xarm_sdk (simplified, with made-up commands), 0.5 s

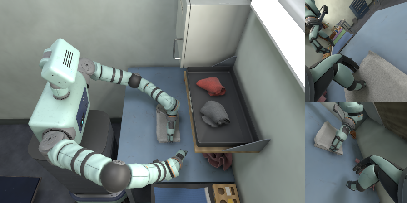R 576 -162 86, 11 14 -98, 58 79 18, 32, tips 13 17 104, 18 62 105, 3 62 105. L 535 9 18, 0 0 -100, 0 100 0, 36, tips 12 -15 104, 18 -63 106, 4 -63 105. Base. Camera 464 -589 1072, -2 63 -77, 100 0 -2
right.set_servo_cartesian([576.1, -161.9, 85.8, 169.6, 0.2, 143.8])
right.set_gripper_position(336)
right.move_thumb(12.8, 17.3, 104.1)
right.move_index(17.7, 61.7, 105.4)
right.move_middle(3.4, 61.8, 105.3)
left.set_servo_cartesian([534.8, 9.0, 18.3, 179.9, 0.2, 180.0])
left.set_gripper_position(375)
left.move_thumb(11.8, -14.8, 104.2)
left.move_index(17.9, -63.0, 105.7)
left.move_middle(3.7, -63.1, 105.4)
base.move(0.0, 0.0, 0.0)

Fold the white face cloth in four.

right.set_servo_cartesian([576.3, -161.7, 85.6, 169.7, 0.2, 143.8])
right.set_gripper_position(339)
right.move_index(17.4, 61.9, 105.4)
right.move_middle(4.1, 62.6, 105.5)
left.set_servo_cartesian([534.9, 9.9, 16.2, 179.8, 0.2, 180.0])
left.set_gripper_position(269)
left.move_thumb(13.3, -20.4, 104.6)
left.move_index(17.9, -58.8, 105.0)
left.move_middle(3.7, -57.8, 105.3)
base.move(-0.1, 0.0, 0.0)
